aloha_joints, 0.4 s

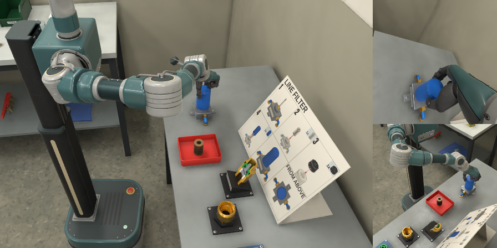R joints 104 26 -113 105 -98 35 -154, 504 89 116, 0 0 -100, 50 87 0, 49, tips 15 15 124, 23 79 126, 6 79 125, -10 40 63, -21 39 57. Torso joints 729. Base. Camera 425 -958 968, 1 71 -70, 100 0 1
[1.812, 0.446, -1.979, 1.836, -1.715, 0.618, -2.695, 0.51, 0.015, 0.015, 0.124, 0.023, 0.079, 0.126, 0.006, 0.079, 0.125, -0.010, 0.040, 0.063, -0.021, 0.039, 0.057, 0.729, 0.000, 0.000, 0.000]

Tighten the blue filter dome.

[1.749, 0.401, -1.882, 1.935, -2.131, 0.993, -1.900, 0.35, 0.019, 0.058, 0.110, 0.021, 0.056, 0.121, 0.006, 0.057, 0.118, -0.010, 0.040, 0.058, -0.020, 0.039, 0.054, 0.728, 0.000, 0.000, 0.000]
